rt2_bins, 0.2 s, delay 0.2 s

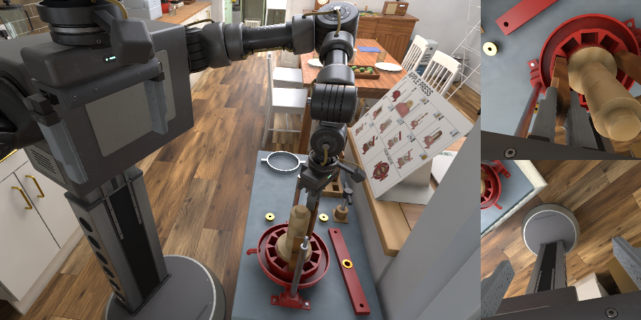R 341 -183 1316, 0 0 -100, 0 -100 0, 110. L 499 204 975, 0 0 -100, -20 -98 0, 11. Base. Camera 607 -345 1502, -42 68 -60, 85 53 1

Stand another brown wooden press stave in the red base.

0 128 128 128 128 128 128 0 128 128 124 128 128 128 255 128 128 128
